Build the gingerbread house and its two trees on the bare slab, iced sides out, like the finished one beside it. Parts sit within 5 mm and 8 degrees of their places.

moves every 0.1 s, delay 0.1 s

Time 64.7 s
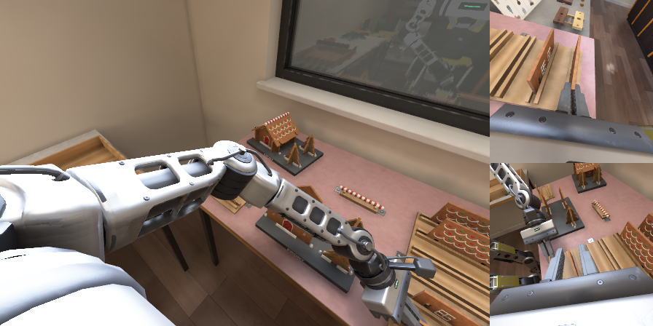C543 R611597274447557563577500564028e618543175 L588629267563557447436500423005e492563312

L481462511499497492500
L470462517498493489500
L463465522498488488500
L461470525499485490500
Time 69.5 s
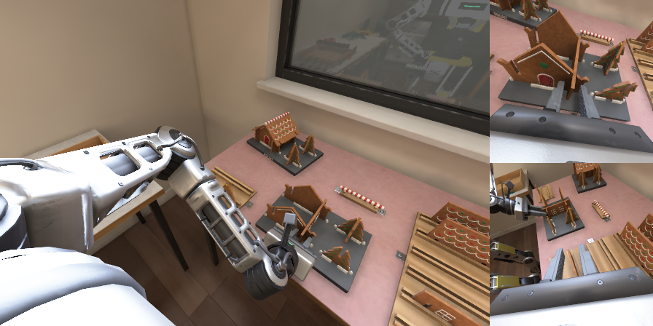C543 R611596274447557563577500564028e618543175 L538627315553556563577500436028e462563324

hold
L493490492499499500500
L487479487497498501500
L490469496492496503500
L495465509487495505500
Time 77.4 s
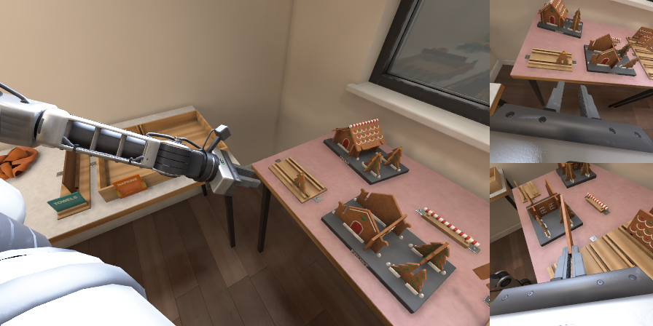C543 R627607258491559580599498513005e614526165 L506597339576557530537500407028e401532310

R475483539502517500500
R477485537501515500500
R478488534500514500500e503544513
R478490533500514500500e500557518
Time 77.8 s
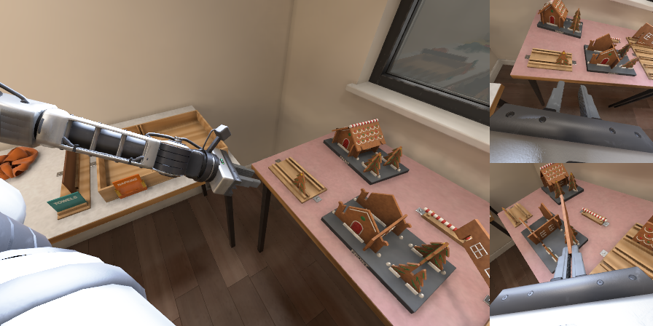C543 R616600275511558581599498488005e615534167 L506597339576557530537500407028e401532310

R478492532500515500500
R478490535500515500500
R475492536499516500500
R472493538500516500500
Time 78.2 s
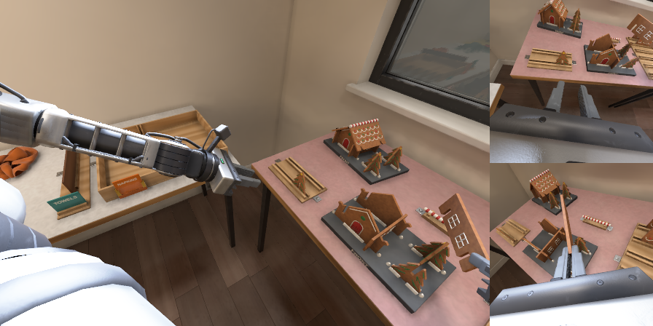C543 R606596290527558577594499467005e614560179 L506596339576557530537500407028e401532310

R470495539500517501500
R469497539499517501500
R467500540498517501500
R466502540499517501500
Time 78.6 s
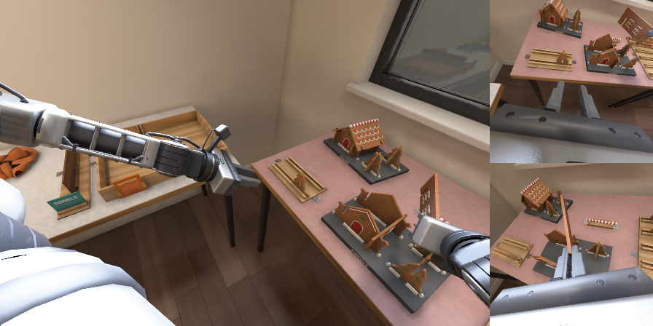C543 R594593306545559567584499445005e603582209 L506596339576557530537500407028e401532310

R466505539499517502500
R466509537499516502500
R466516535499515502500
R469522531499515502500
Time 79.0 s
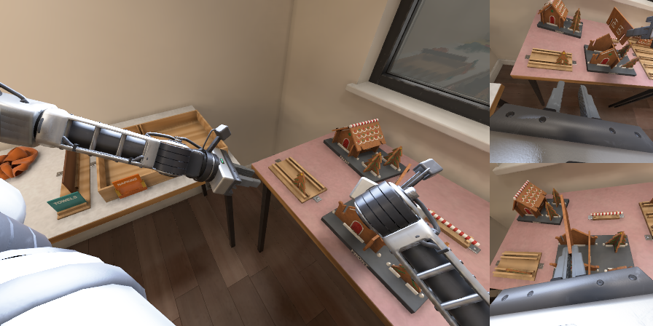C543 R579596323559562552567499425005e584586237 L506596339576557530537500407028e401532310

R478525521499513503500
R487525512500509502500
R495517504
R499506501500501501500
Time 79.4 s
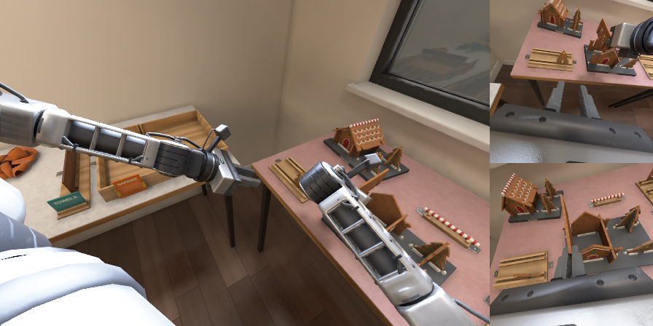C543 R570605332566564539551500414005e568585249 L506596339576557530537500407028e401532310

hold
R500500500
R500502500
R501509500
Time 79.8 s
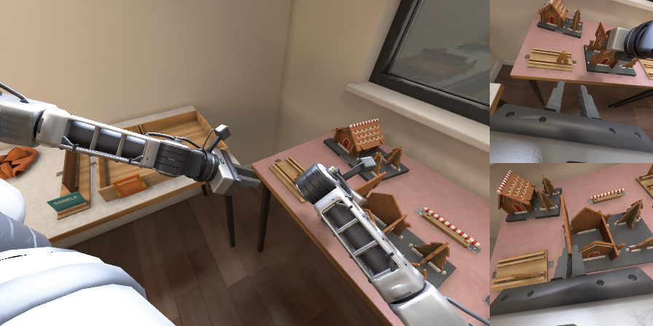C543 R569607333566565538550500414005e567585249 L506596339576557530537500407028e401532310

R502517500500501500500
R501521500
R499520501
R500515500
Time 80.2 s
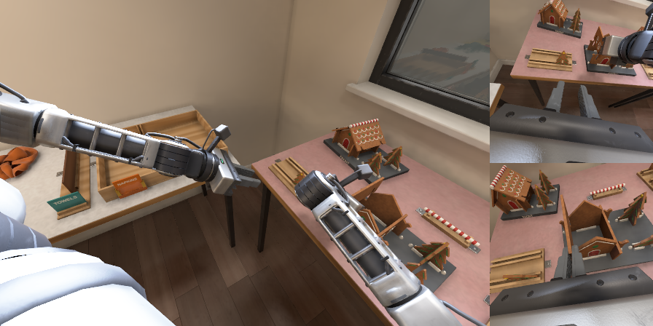C543 R570613333566565538550500413005e566586248 L506596339576557530537500407028e401532310

R501510499
R501508499
R500508500
R500505500
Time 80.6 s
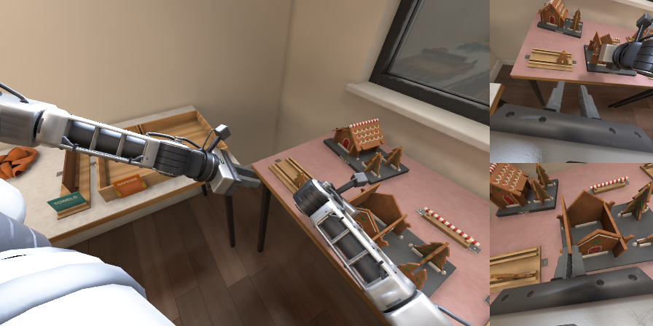C543 R570618333566565538550500413005e565587247 L506596339576557530537500407028e401532310

R500502500
hold
hold
R500508500
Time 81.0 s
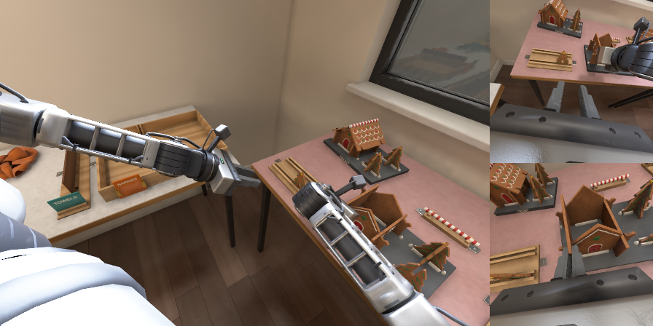C543 R570620333566565538550500413005e565587247 L506596339576557530537500407028e401532310

R500515500
R499516500
R499512500500500500523
hold
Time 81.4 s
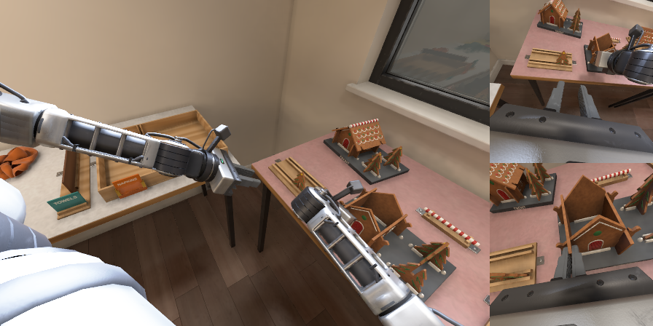C543 R570624333566565538550500413005e564588247 L506596339576557530537500407028e401532310

R500502500
hold
hold
hold
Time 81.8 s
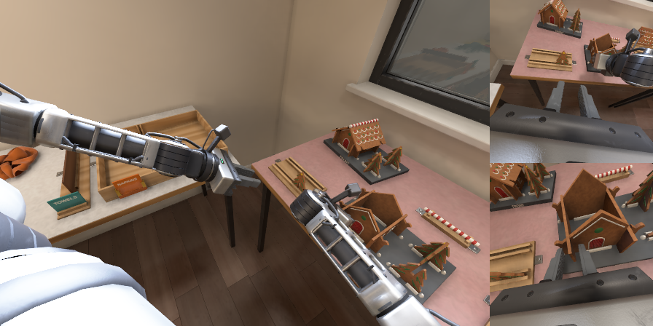C543 R570626333566565538550500413028e564588247 L506596339576557530537500407028e401532310

hold
hold
R492490496500498499500
R485480493501496498500
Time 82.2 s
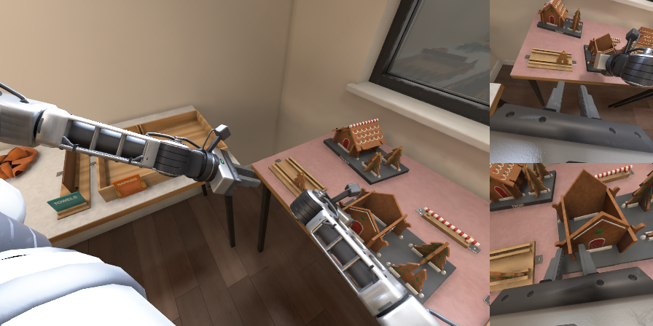C543 R569626333566565538550500413028e564588247 L506596339576557530537500407028e401532310

R485480495503492496500
R490485500505487493500
R493488503506484492500
R494489505507484493500
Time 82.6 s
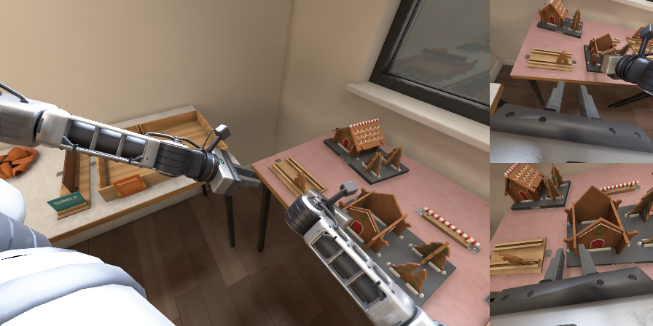C543 R564618331564557551562500422028e567590243 L506596339576557530537500407028e401532310

R494489508507484493500
R494490510507484493500
R494490511507484494500
R494490511507483495500
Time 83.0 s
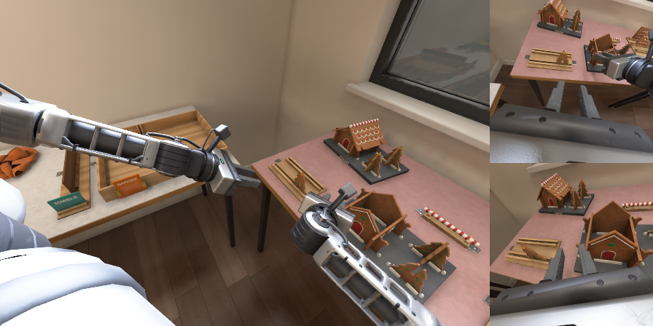C543 R561613335555545571579500439028e574590239 L506596339576557530537500407028e401532310

R495490512508483496500
R495490513508483497500
R495491514507483497500
R495490515507483497500
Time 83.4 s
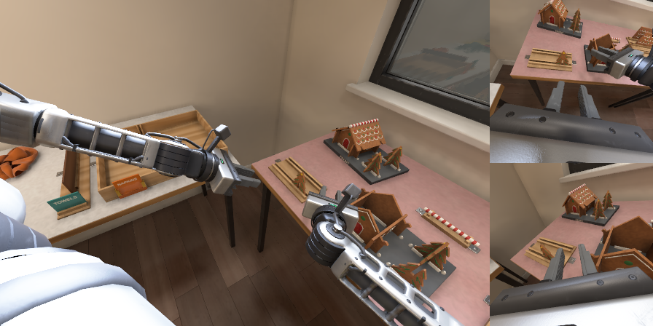C543 R559609340537533587592501461028e582588236 L506596339576557530537500407028e401532310

R495490516506482498500
R495491518505481499500
R496491521504482500500
R496492523502482500500
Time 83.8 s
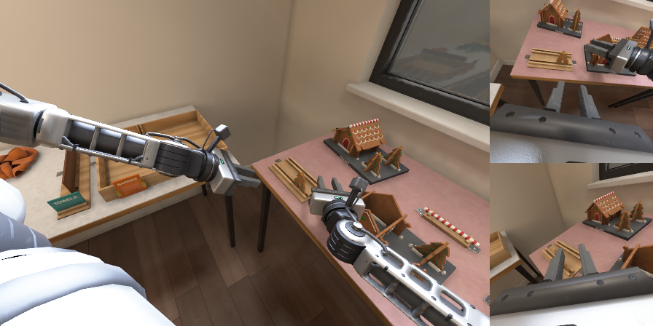C543 R557605348513524596599501487028e589583236 L506596339576557530537500407028e401532310

R495492525500481500500
R496493526498481500500
R497495529496481500500
R497500529494481499500
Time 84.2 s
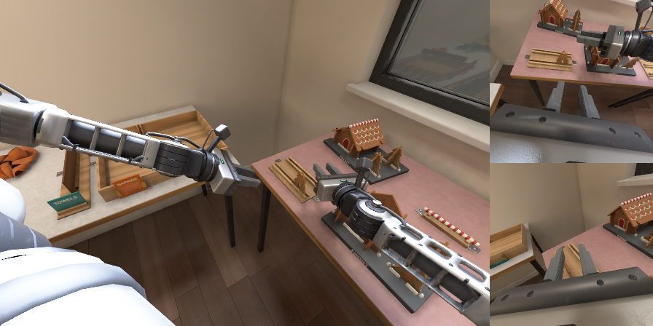C543 R555602359486525596599501514028e594575242 L506596339576557530537500407028e401532310

R498510523492483498500
R498520513490485497500
R497526497488487495500
R496528483487488494500
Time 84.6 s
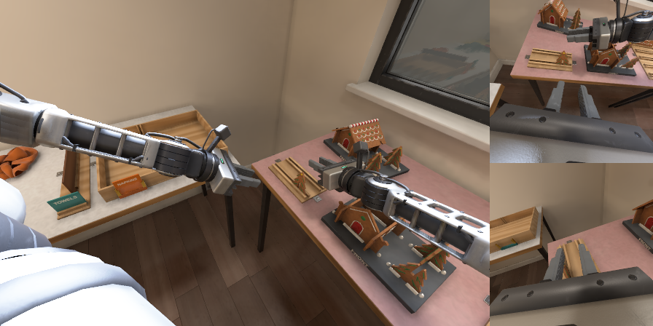C543 R554608367465538586593500537028e592560254 L506596339576557530537500407028e401532310

R496529476485491493500
R496527476485493492500
R496522482487496492500
R497517488490497494500
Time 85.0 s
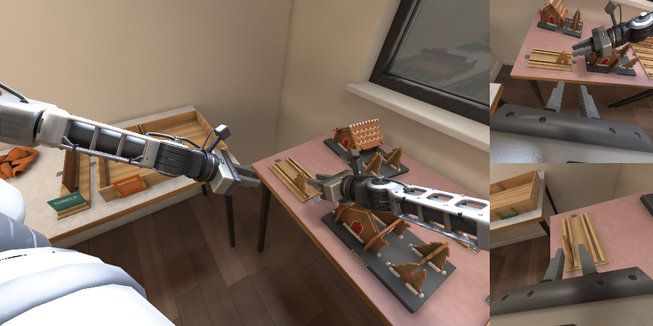C543 R552619357460558571587500549028e591548260 L506596339576557530537500407028e401532310

R499510495494499497500
hold
hold
hold
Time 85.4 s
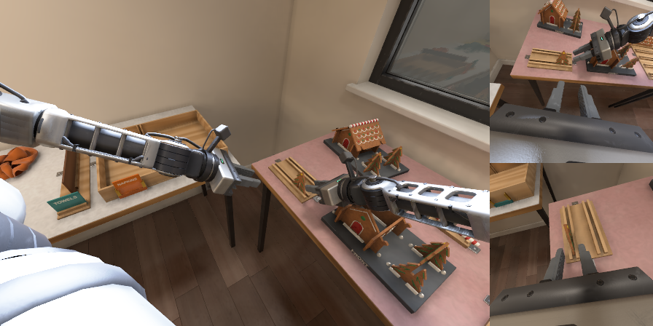C543 R552623355462564566587500550028e588544263 L506596339576557530537500407028e401532310

R496505505
R493511510
R491513512
R493511511
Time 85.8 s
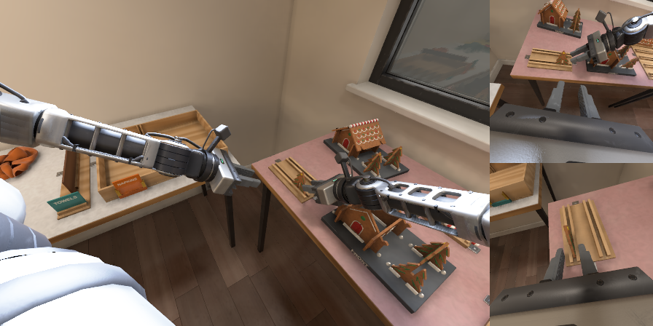C543 R550626358462564566587500550028e585547265 L506596339576557530537500407028e401532310

R495509510
R496508508
R497505505
hold
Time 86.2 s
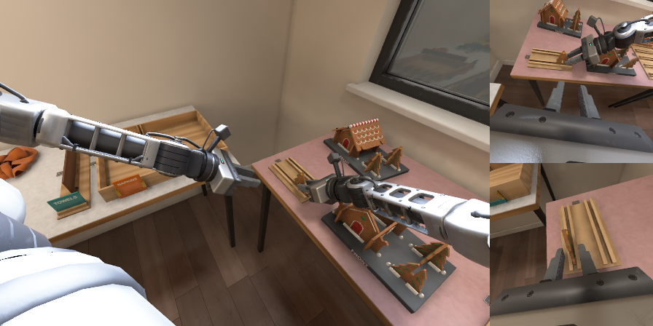C543 R547629362462564566587500550028e577553267 L506596339576557530537500407028e401532310

hold
R501500500500500500472
hold
hold
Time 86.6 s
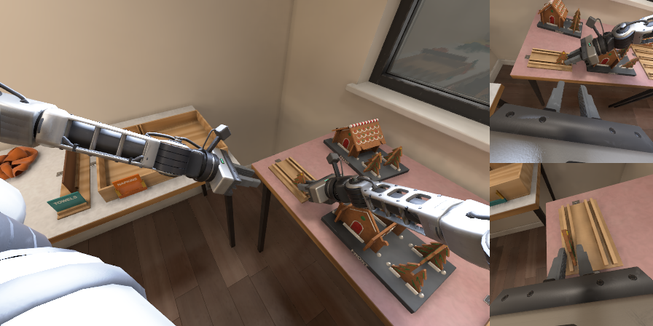C543 R548630362462564566587500550007e576553267 L506596339576557530537500407028e401532310

hold
hold
hold
R501485499502501501500
R501471498504503502500
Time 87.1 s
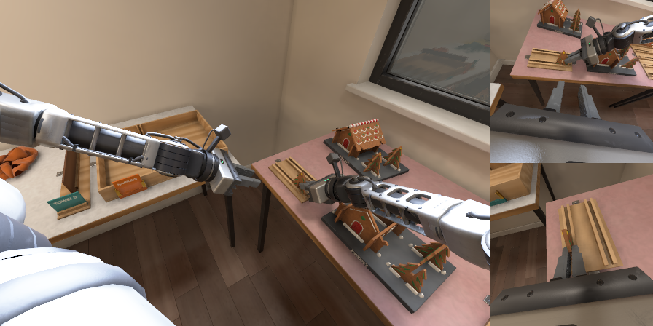C543 R547629362462564566587500550005e576553267 L506596339576557530537500407028e401532310

R504467496508507504500
R505471493511511506500
R509472489513514505500
R512472486512515504500
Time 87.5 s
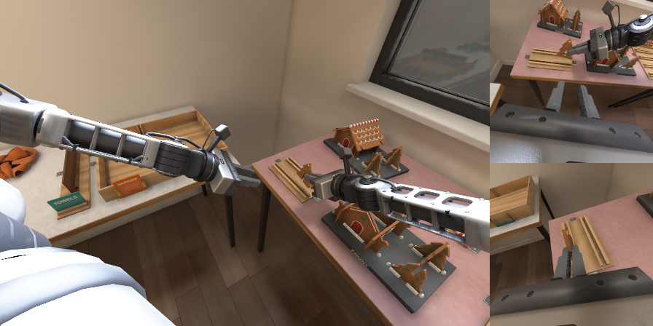C543 R549616360467553579592500538005e589548261 L506596339576557530537500407028e401532310

R516473481509516503500e528515469
R518475477507517502500e524509472
R520478472504519501500e520502477
R521481469501519500500
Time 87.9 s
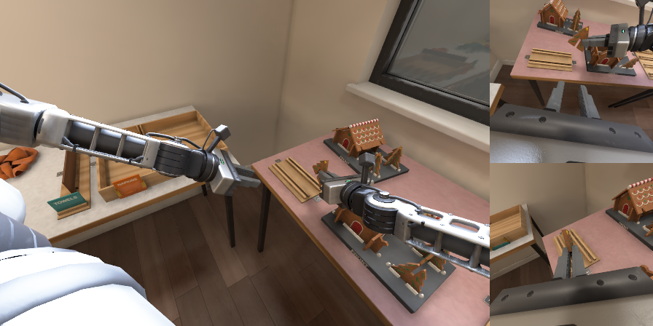C543 R557604351487541590599500514005e602553249 L506597339576557530537500407028e401532310

R522484468499519500500
R523486467499520500500
R523489466498520500500
R523491465497519501500
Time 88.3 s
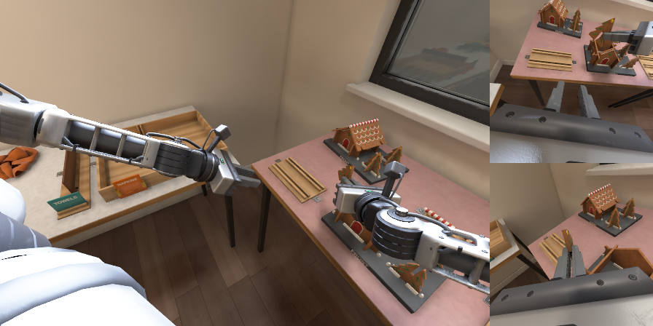C543 R566597337513542590599500485005e608552241 L506597339576557530537500407028e401532310

R523493465497519501500
R523496464496520501500
R523498463495520502500
R523500463495519502500
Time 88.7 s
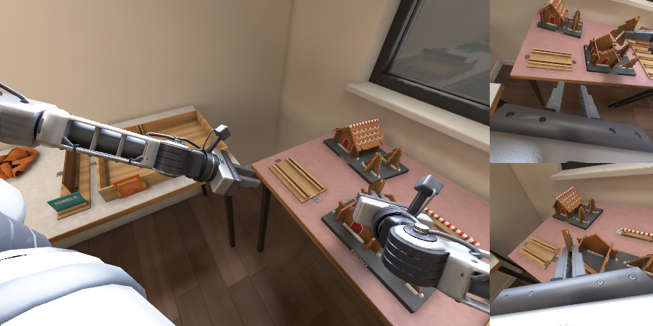C543 R577594321537546581591500458005e612552235 L506597339576557530537500407028e401532310

R522503463496519503500
R521505464495519503500
R521508464495519504500
R520512464495519505500
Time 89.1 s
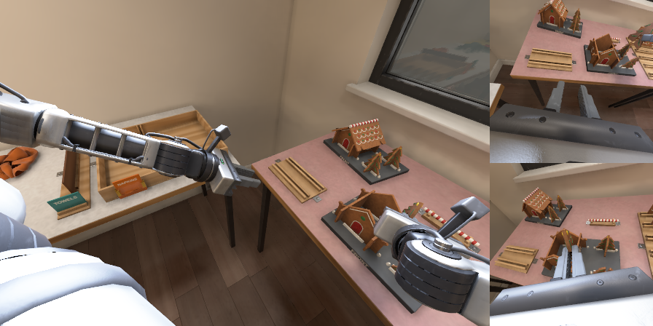C543 R586595306555553564576500435005e614553230 L506597339576557530537500407028e401532310

R518517467495518505500
R515522472495517505500e500507493
R510523481496515505500
R505520490497511504500
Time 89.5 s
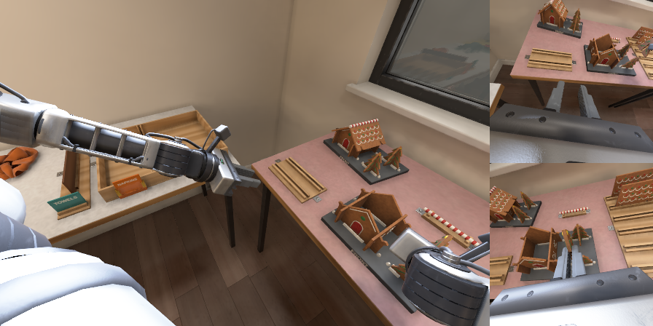C543 R594602292565561545556500417005e615556225 L506597339576557530537500407028e401532310

R501513496498506502500
hold
hold
hold
R500506500
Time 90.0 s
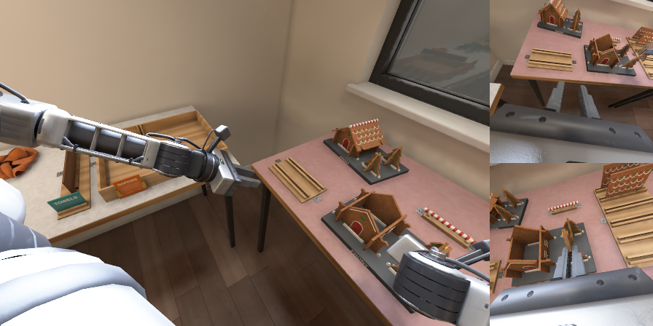C543 R594607291567564538550500413005e613559226 L506597339576557530537500407028e401532310

R500512500
R500518499
R500521500
R500523500
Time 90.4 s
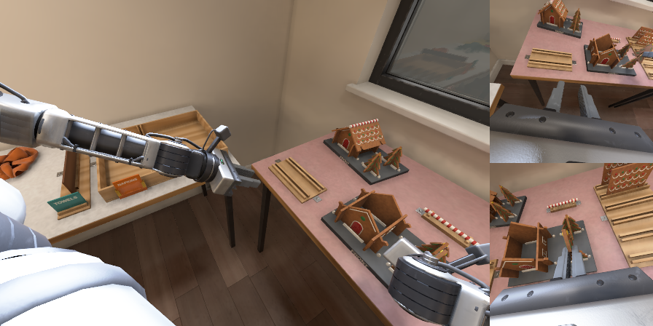C543 R594611291567564538550500413005e613561226 L506597339576557530537500407028e401532310

R500521500
R500513500
hold
hold
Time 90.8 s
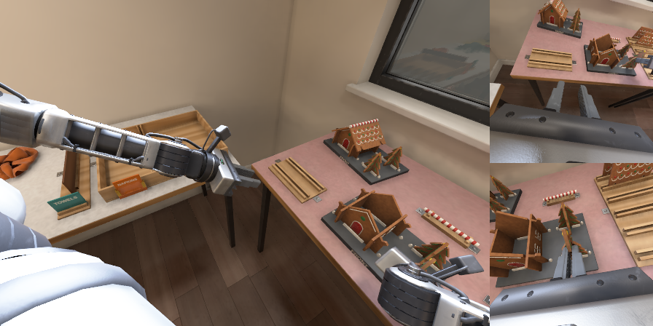C543 R594620290567564538550500413005e611564225 L506597339576557530537500407028e401532310

R500500500
R500502500
R500510500
R500518500
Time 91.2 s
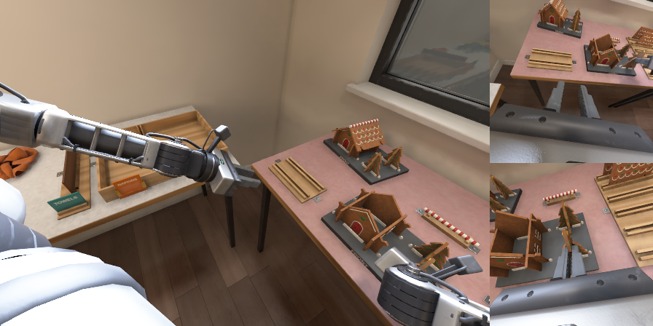C543 R594620291567564538550500413005e611564225 L506597339576557530537500407028e401532310

R500519500
R500515500500500500523
R499508500
hold
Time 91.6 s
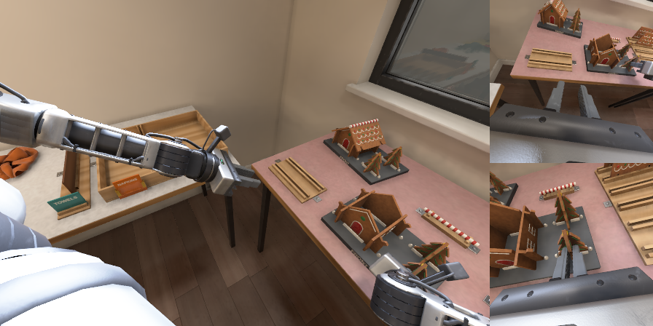C543 R594627291567564538549500413023e609567226 L506597339576557530537500407028e401532310

R500500500
hold
hold
hold
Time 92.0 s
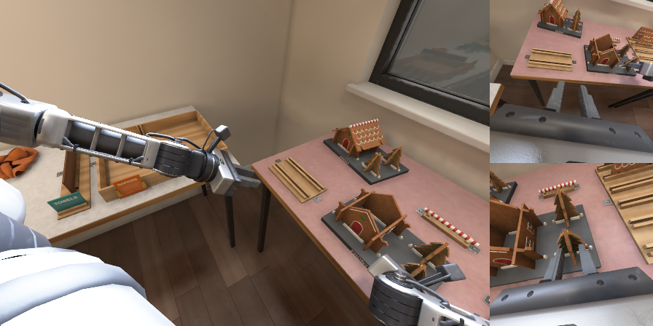C543 R594628291567564538550500413028e609568226 L506597339576557530537500407028e401532310

hold
R492490495500499501500
R485480491499498502500
R487477489496493505500
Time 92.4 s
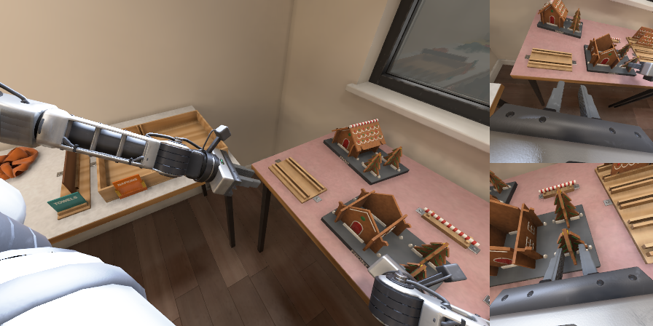C543 R593626290566564538550500413028e609567225 L506597339576557530537500407028e401532310

R495480490494489508500
R506480490495486508500
R513479490496483505500
R519479490499482502500
